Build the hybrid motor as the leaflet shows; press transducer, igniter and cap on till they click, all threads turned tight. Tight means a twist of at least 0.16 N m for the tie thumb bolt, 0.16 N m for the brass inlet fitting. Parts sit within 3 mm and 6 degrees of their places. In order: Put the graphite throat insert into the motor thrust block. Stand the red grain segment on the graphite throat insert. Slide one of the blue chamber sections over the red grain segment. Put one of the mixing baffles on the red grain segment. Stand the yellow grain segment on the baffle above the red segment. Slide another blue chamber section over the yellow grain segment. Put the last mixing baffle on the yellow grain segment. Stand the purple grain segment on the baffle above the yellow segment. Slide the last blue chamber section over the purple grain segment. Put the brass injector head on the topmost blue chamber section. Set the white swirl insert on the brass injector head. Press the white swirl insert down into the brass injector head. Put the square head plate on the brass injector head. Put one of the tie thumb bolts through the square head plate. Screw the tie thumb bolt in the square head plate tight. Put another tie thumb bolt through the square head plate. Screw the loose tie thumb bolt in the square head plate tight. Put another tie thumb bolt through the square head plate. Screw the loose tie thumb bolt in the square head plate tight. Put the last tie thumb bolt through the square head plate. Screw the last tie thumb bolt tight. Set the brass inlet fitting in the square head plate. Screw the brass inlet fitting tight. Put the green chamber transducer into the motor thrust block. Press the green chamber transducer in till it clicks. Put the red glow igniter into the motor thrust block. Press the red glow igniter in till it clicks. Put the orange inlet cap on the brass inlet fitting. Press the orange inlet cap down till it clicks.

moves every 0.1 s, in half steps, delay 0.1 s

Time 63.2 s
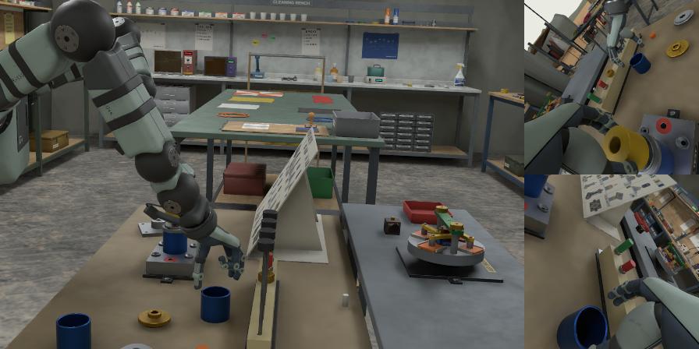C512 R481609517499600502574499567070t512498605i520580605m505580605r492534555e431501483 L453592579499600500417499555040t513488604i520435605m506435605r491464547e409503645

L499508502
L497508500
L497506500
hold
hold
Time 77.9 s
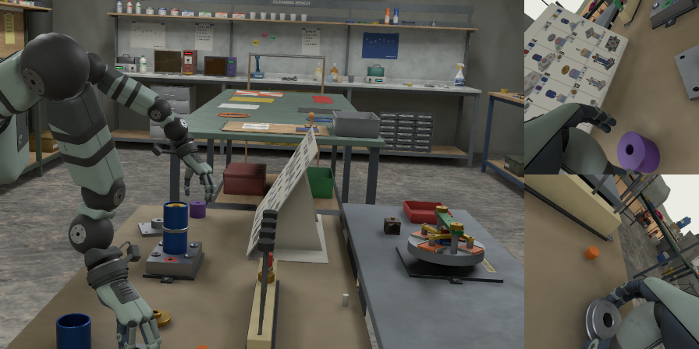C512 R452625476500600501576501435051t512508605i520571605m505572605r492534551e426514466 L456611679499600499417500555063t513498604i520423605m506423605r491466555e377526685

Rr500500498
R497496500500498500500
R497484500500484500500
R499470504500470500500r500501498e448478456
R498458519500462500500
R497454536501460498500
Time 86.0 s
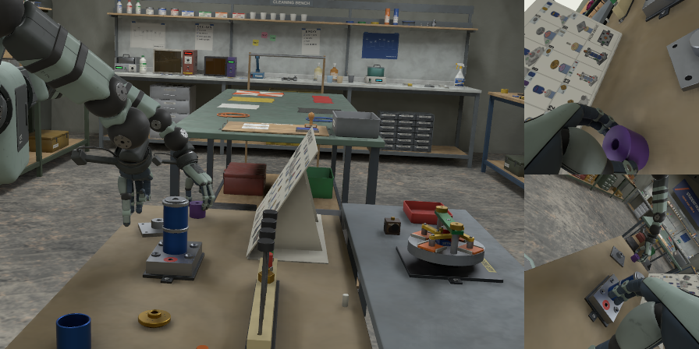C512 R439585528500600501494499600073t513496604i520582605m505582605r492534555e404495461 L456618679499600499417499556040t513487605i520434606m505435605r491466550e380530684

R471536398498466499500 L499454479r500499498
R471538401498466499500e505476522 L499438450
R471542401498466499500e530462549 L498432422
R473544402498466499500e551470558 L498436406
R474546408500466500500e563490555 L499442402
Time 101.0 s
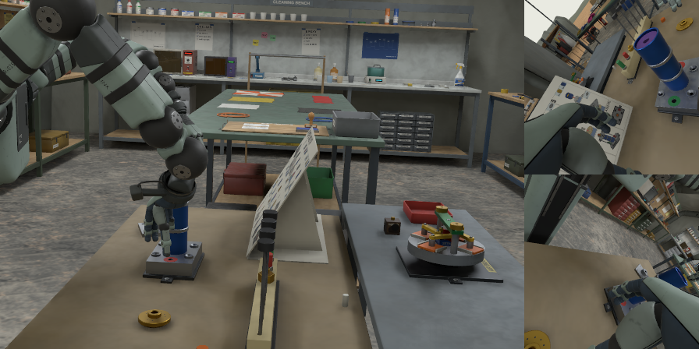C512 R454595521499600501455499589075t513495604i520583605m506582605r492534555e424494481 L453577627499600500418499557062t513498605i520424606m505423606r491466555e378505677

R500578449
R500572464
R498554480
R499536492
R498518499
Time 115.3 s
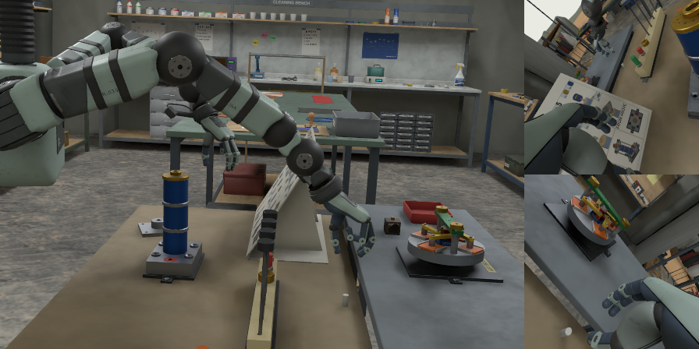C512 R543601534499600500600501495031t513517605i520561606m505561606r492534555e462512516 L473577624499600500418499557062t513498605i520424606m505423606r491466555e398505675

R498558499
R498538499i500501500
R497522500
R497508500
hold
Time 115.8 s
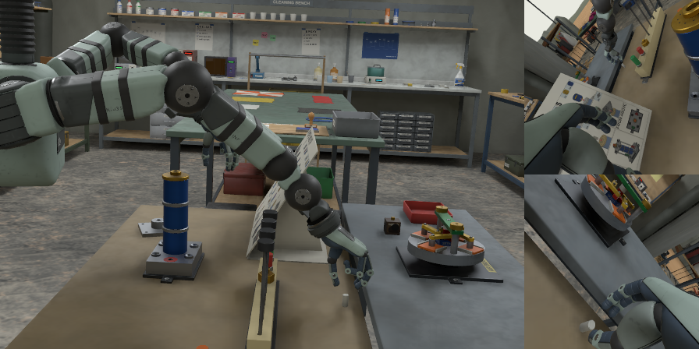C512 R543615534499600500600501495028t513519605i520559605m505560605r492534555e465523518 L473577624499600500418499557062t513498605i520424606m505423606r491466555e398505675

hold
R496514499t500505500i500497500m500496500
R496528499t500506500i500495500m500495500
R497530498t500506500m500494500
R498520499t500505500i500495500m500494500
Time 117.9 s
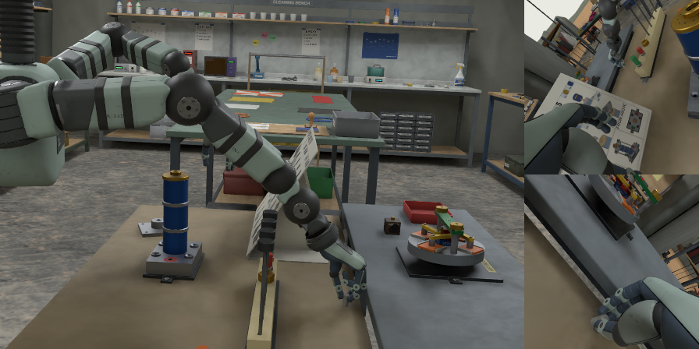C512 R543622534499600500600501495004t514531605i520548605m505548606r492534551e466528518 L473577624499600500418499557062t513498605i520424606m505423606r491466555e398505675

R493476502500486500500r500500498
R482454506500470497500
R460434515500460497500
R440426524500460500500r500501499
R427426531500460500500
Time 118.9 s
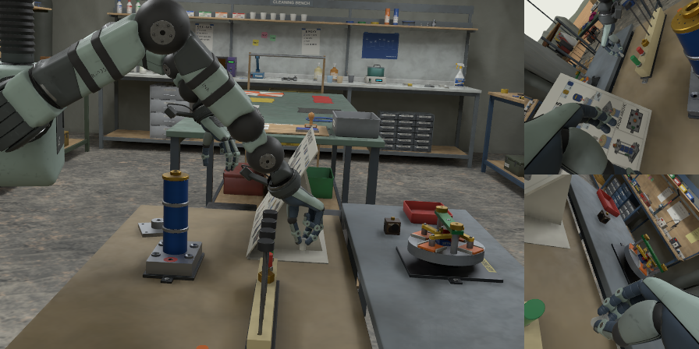C512 R519596546500600500588500547003t514532605i520547605m505547605r491535547e454496510 L473577624499600500418499557062t513498605i520424606m505423606r491466555e398505675

R416444538499462502500t500515495e460452489
R415446540499460502500e458454492
R415446540502460501500e457458494 L498498499
R412448540502460501500e457462496
R412450540500462500500e457464496
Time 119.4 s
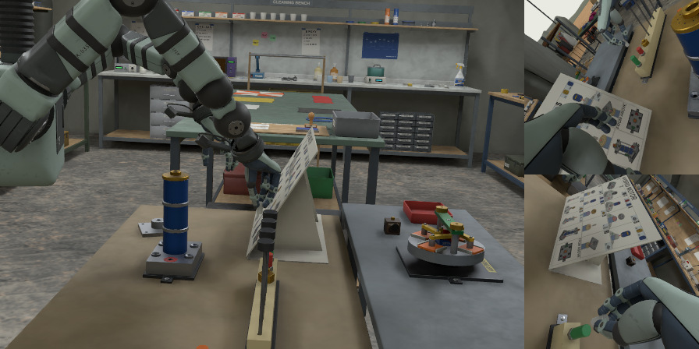C512 R497581557500600500566499575003t514532605i520548605m504547606r491536547e442482507 L473577624499600500418499557062t513498605i520424606m505423606r491466555e398505675

R412450540500462500500
R412454540499462502500
R411456542499460502500
R410460543500460500500
R410462543502462501500
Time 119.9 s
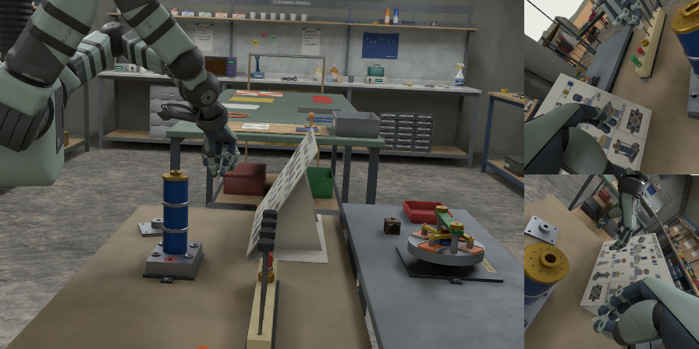C512 R474568569500600500535500594003t514532605i520548605m504547606r491536547e430473507 L473577624499600500418499557062t513498605i520424606m505423606r491466555e398505675

R417474537500462503500
R430486531499462502500
R453500521500464500500t499515494m500492496
R472510513502468501500
R488510503502482501500
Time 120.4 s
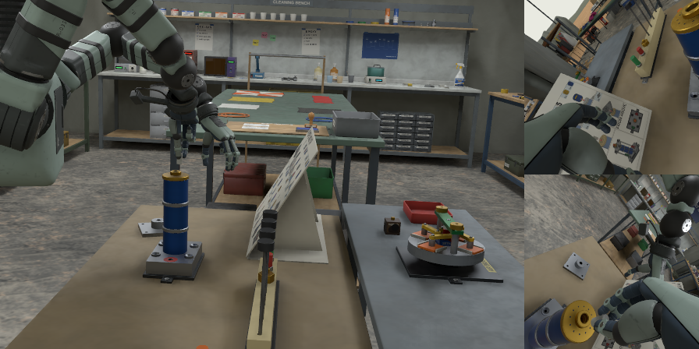C512 R455563578500600500501500600003t513532605i520548605m504547606r491536547e425470509 L473577624499600500418499557062t513498605i520424606m505423606r491466555e398505675

R496504499
hold
R497500498500500500500
hold
R500502497
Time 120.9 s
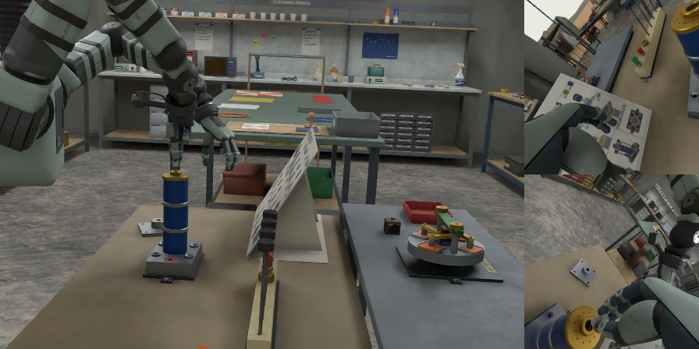C512 R453564579500600501493499600003t513532605i520548605m504547606r491536547e427471510 L473577624499600500418499557062t513498605i520424606m505423606r491466555e398505675

R500504497501500498500
R498504496502500497500
R497506495
R498506496
R497510498
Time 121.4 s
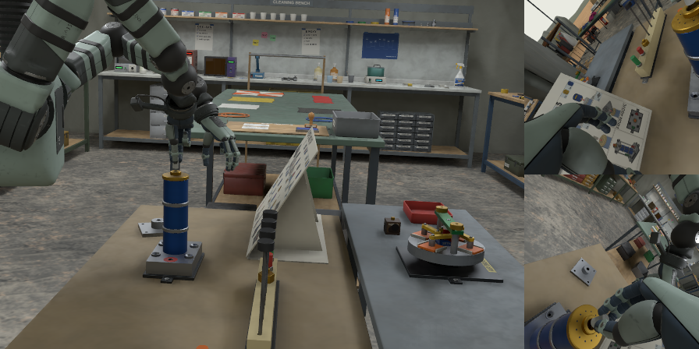C512 R453565579501600501493499600003t513532605i520548605m504547606r491536547e427472510 L473577624499600500418499557062t513498605i520424606m505423606r491466555e398505675

R498510499
R498510499
R498510499
R497514498
R498516496
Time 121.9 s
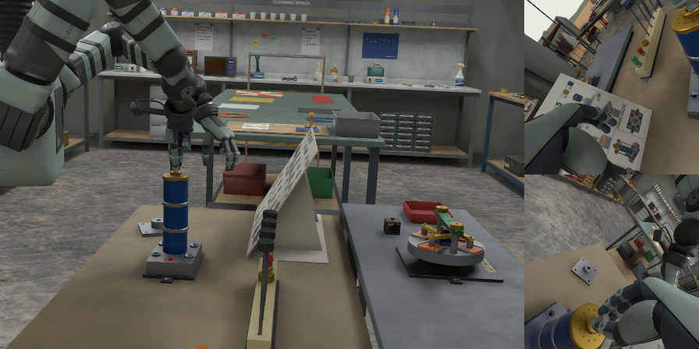C512 R453567579501600502493498600003t513532605i520548605m504547605r491536547e429472511 L473577624499600500418499557062t513498605i520424606m505423606r491466555e398505675

R498514496
R500498497
Rt499514495m500492497
hold
hold
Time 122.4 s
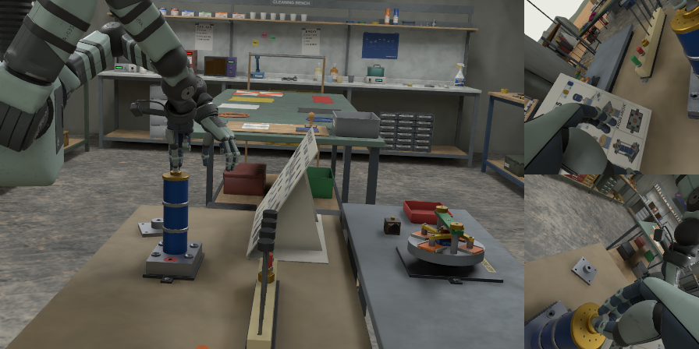C512 R454568579501600502493499600003t513532604i520548605m504547606r491536547e429473511 L473577624499600500418499557062t513498605i520424606m505423606r491466555e398505675

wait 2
R497500498t499508497i499495498m500496498
Rt500501500i500499500m500499500
R498498496t500499500i500501500m500501500
R498496496i500501500
R497494498t500499500i500501500m500501500
R497488498i500501500
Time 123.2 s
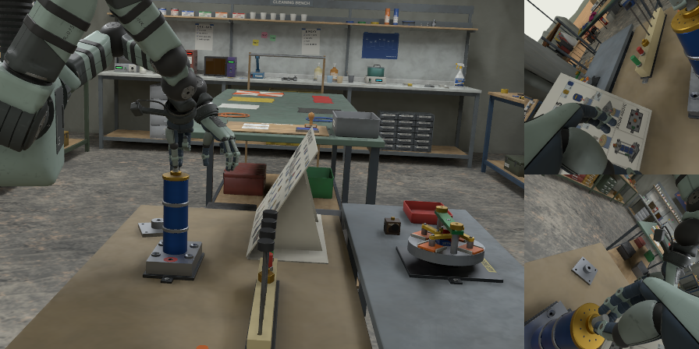C512 R454568579501600501493499600006t513530605i520549606m504549606r491536547e429472510 L473577624499600500418499557062t513498605i520424606m505423606r491466555e398505675

R497476498t500496499i500505499m500504499
R498468499t500492500i500508500m500509499r500499504
R498472499t500492500m501509499
R500480497t500494500m501506499r500499504
R500490497m501501500r500499504
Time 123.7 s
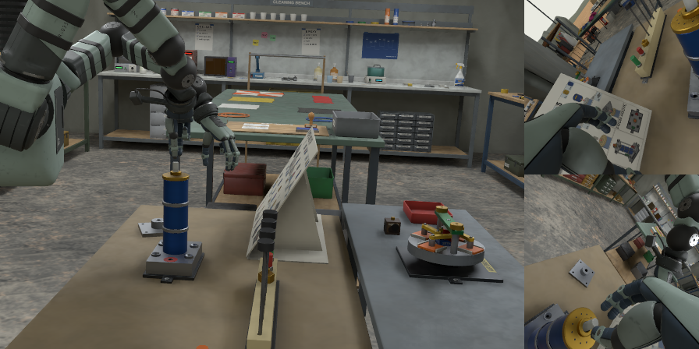C512 R453562579501600501492499600022t512523605i520557606m504558605r491535550e425471509 L473577624499600500418499557062t513498605i520424606m505423606r491466555e398505675

Rr500499504
hold
Rr500499502
hold
Rt513504500i501510500m500504501r500499502
Rt533519494i502532497m500523503r500499513
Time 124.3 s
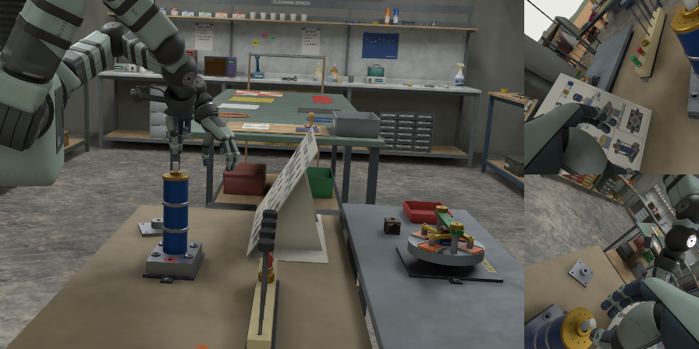C512 R453561579501600502493499600024t512521604i520558606m505558606r491534555e425470508 L473577624499600500418499557062t513498605i520424606m505423606r491466555e398505675

Rt542536481i502549487m500550496r498521540
Rt532549468i501548479m499561483r495564540
Rt505552462i500531480m498544482r494583517
Rt491537471i500516486r496571488
Rt489517487i500507493m499509492
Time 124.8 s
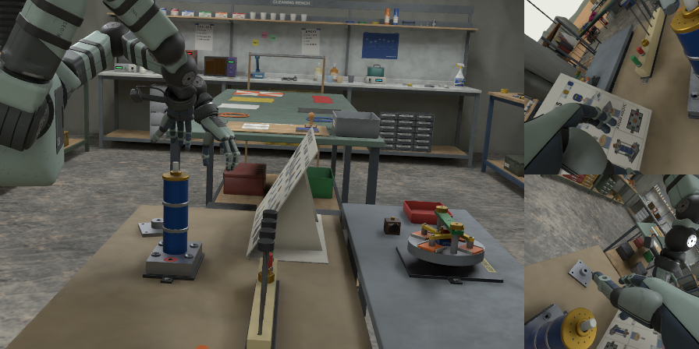C512 R453561579501600501492499600035t561569576i522613589m504618596r487586602e425470508 L473577624499600500418499557062t513498605i520424606m505423606r491466555e398505675

Rt491505498m500506493
R498500499503500500500i500502498
R493514502514496501500
R488530508528492504500
R485546516533490506500
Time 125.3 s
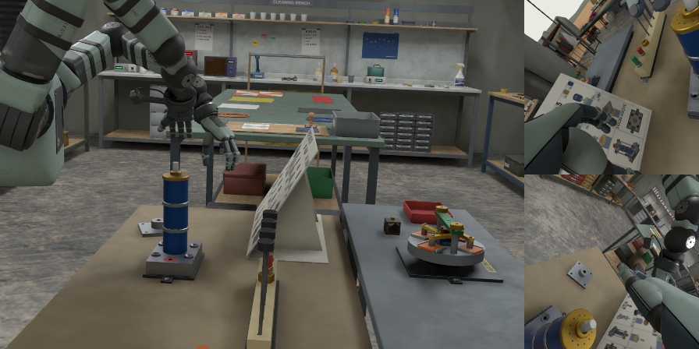C512 R453562580501600506491495599025t546587562i522620581m504628586r486621582e427471507 L473577624499600500418499557062t513498605i520424606m505423606r491466555e398505675

R483558522533490506500
R481560521533490506500
R484552518535492505500
R488538508532492505500
R493526502528494504500
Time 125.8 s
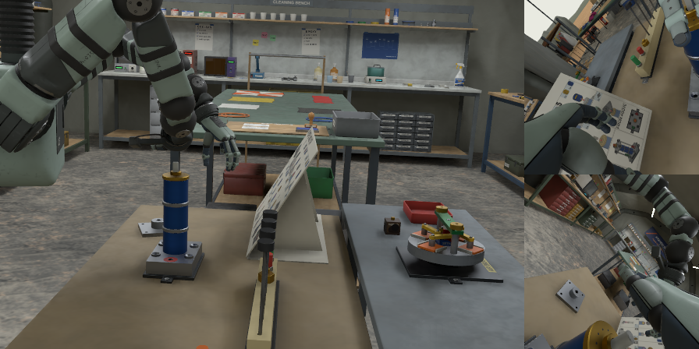C512 R449576586494593535484465592025t546587562i522620581m504628585r486621582e447487504 L473577624499600500418499557062t513498605i520424606m505423606r491466555e398505675

R496512499518496504500
hold
hold
hold
R498500499
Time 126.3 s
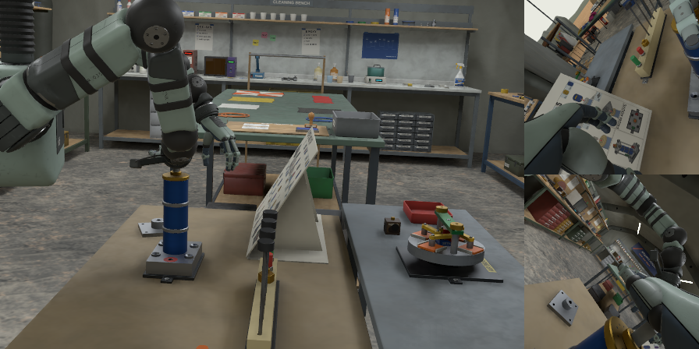C512 R448579587491588547483452586025t546587562i522620581m504628585r486621582e454497501 L473577624499600500418499557062t513498605i520424606m505423606r491466555e398505675

hold
R498506499
R498514499
R498518499
R498518499
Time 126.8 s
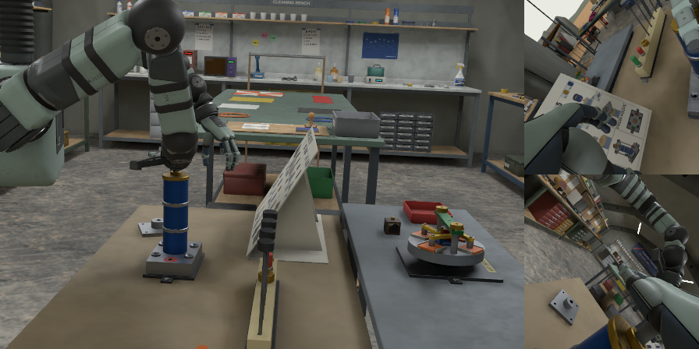C512 R448580587491588547483452586025t546587562i522620581m504628585r486621582e455498501 L473577624499600500418499557062t513498605i520424606m505423606r491466555e398505675

R498518499
R500516497
R500520497
R500526497
R500530497
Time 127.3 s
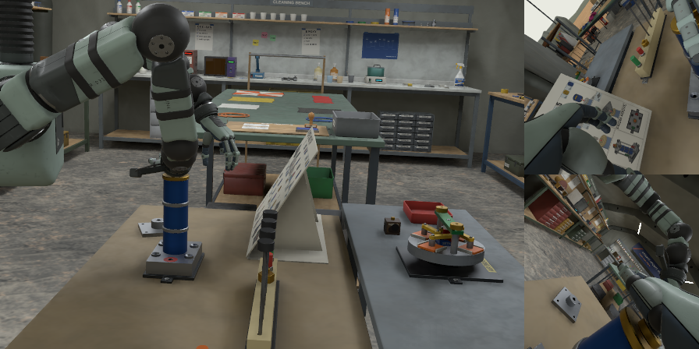C512 R448584587492588547482452586025t546587562i522620581m504628585r486621582e457501502 L473577624500600500418499557062t513498605i520424606m505423606r491466555e398505675

R500536497
R500538497
R500542497
R498542496
R498544496
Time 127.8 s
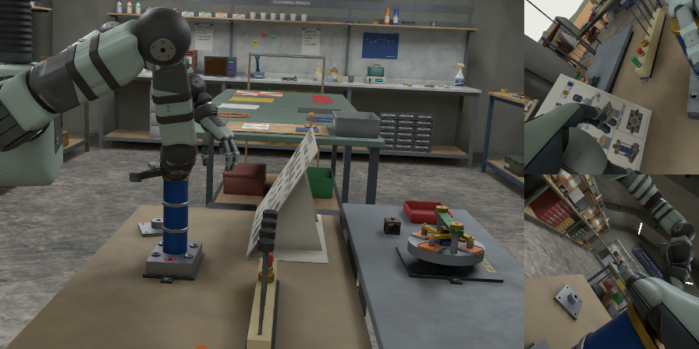C512 R449586587493588547482453586025t546587562i522620581m504628585r486621582e458502503 L473577624500600500418499557062t513498605i520424606m505423606r491466555e399505675

hold
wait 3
R498542499
hold
hold
hold
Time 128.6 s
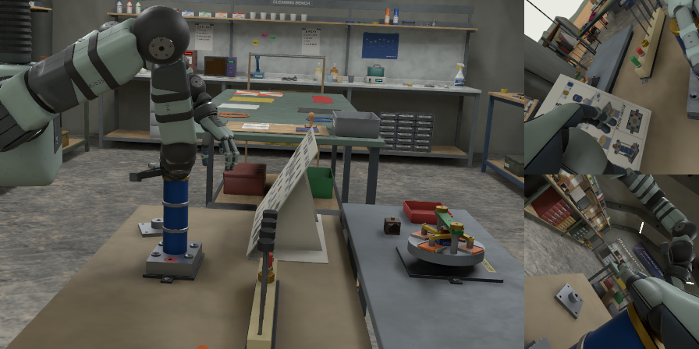C512 R449586587494589546481454587025t546587562i522620581m504628585r486621582e457502504 L472577624500600500418499557062t513498605i520424606m505423606r491466555e399505675

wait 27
R498542496
hold
hold
hold
R498542496502498507500
hold
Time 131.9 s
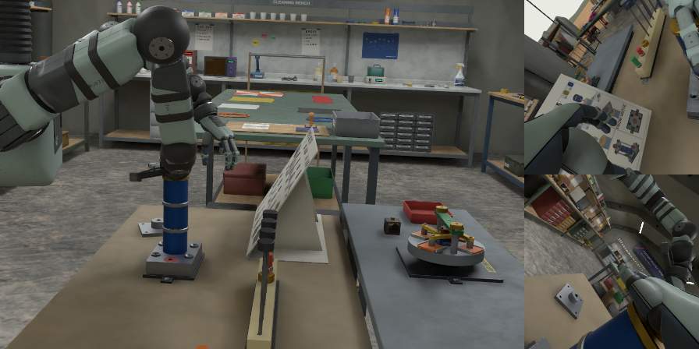C512 R449586587494589546481454587025t546587562i522620581m504628585r486621582e457502504 L473577624500600500418499557062t513498605i520424606m505423606r491466555e399505675

hold
R500532497
R500522497
R498512499
R498502499
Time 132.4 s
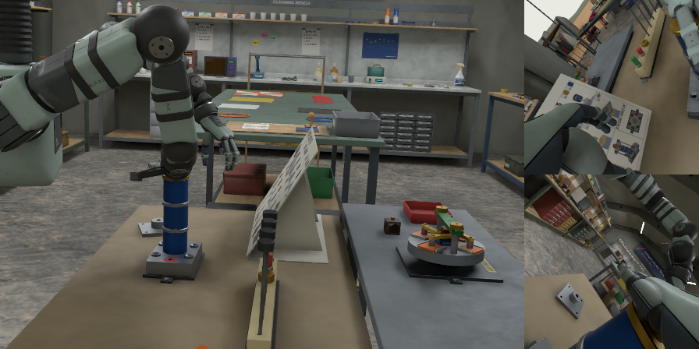C512 R449586587493589545481454587025t546587562i522620581m504628585r486621582e457501504 L473577624500600500418499557062t513498605i520424606m505423606r491466555e399505675

R498492499503500505500
R498484499
R497476498
R496474499
R497482498
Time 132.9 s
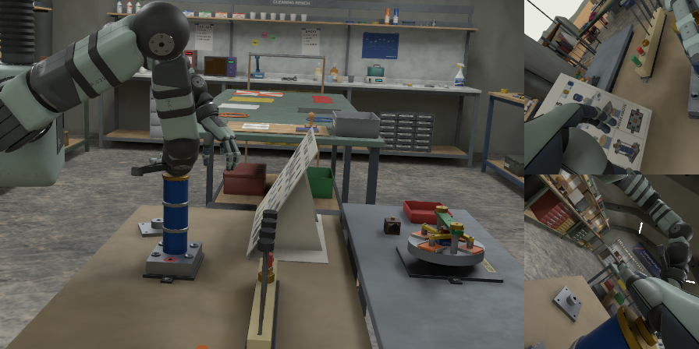C512 R449583587491588546482453586025t546587562i522620581m504628585r486621582e456499502 L473577624499600500418499557062t513498605i520424606m505423606r491466555e398505675

R498494499
hold
hold
hold
hold
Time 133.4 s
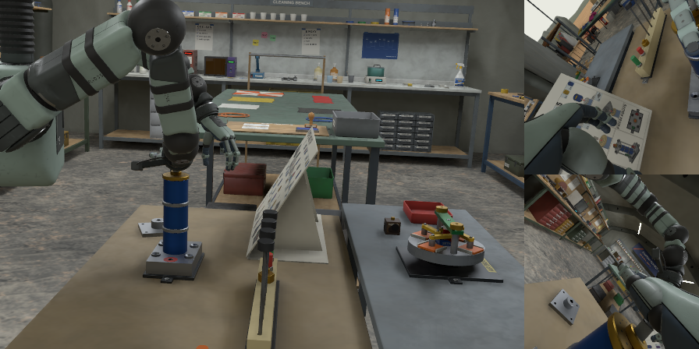C512 R449581587490588547482452586025t546587562i522620581m504628585r486621582e455498501 L473577624499600500418499557062t513498605i520424606m505423606r491466555e398505675

R496506499
R494514498
R496516499500502500500
R496514499
R496512499
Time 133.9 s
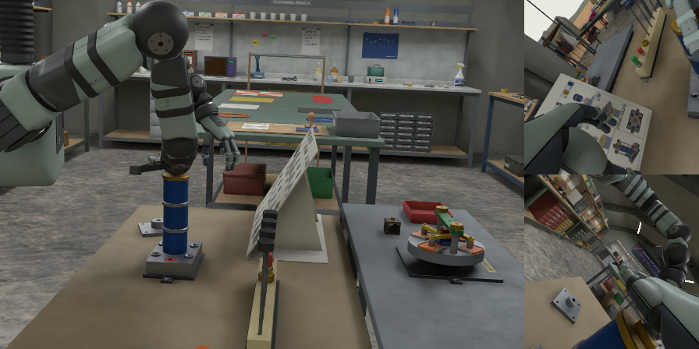C512 R448583587491588547483453586025t546587562i522620581m504628585r486621582e456500502 L473577624499600500418499557062t513498605i520424606m505423606r491466555e398505675

R497512498
R498512499
R500512497
R500512497
R501516496
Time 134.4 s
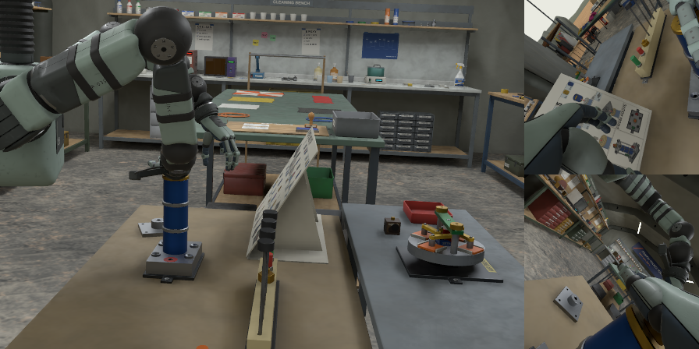C512 R448585587491588547483452586025t546587562i522620581m504628585r486621582e457502503 L473577624499600500418499557062t513498605i520424606m505423606r491466555e398505675

R502518497
R502522494
R502526494
R501530496
R501534496
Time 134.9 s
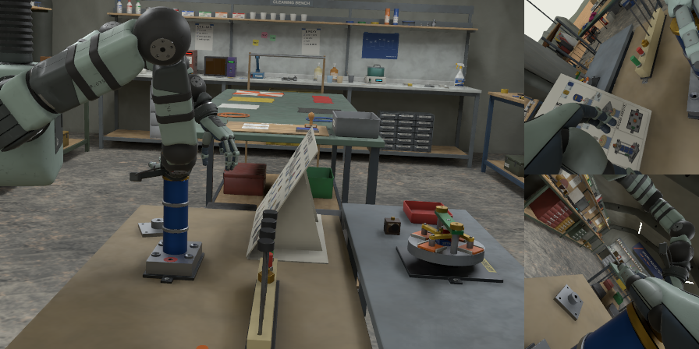C512 R449586587492588547482453586025t546587562i522620581m504628585r486621582e458502503 L473577624500600500418500557062t513498605i520424606m505423606r491466555e398505675

R501538496
R501540496
R501542496
hold
hold
hold
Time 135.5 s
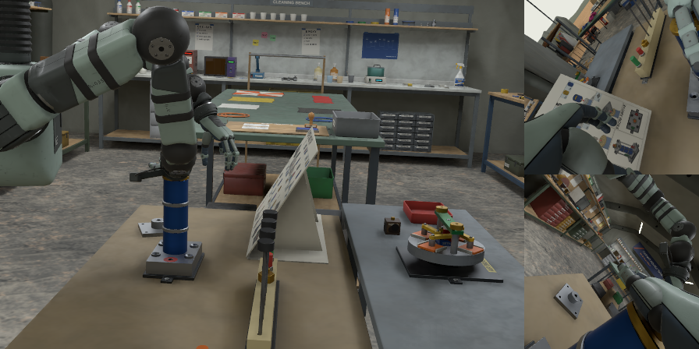C512 R449586587494588546482453587025t546587562i522620581m504628585r486621582e457502503 L472577624500600500418499557062t513498605i520424606m505423606r491466555e399505675

hold
hold
hold
hold
hold
R500542497
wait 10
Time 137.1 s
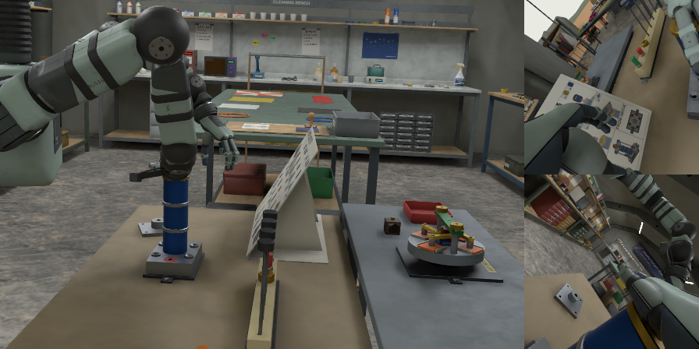C512 R449586587494588546482453587025t546587562i522620581m504628585r486621582e457502503 L472577624500600500418499557062t513498605i520424606m505423606r491466555e399505675

hold
hold
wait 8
R500542497501500511500
R498540496502500514500
R498540496500500516500
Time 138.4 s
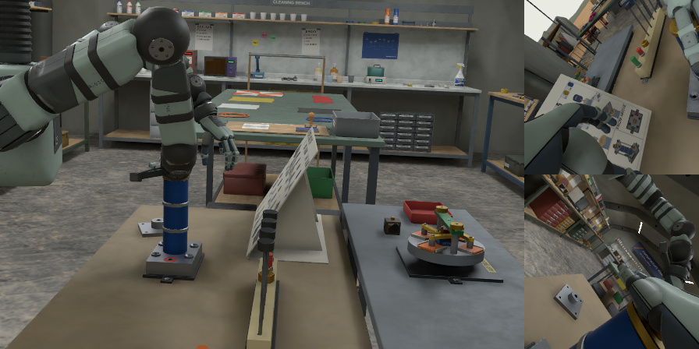C512 R449586587492588547483453586025t546587562i522620581m504628585r486621582e458502503 L472577624500600500418499557062t513498605i520424606m505423606r491466555e399505675

R501540496502500517500
R501540496502500517500
R501538496501500518500
R501538496502498520500
R502538497502498520500
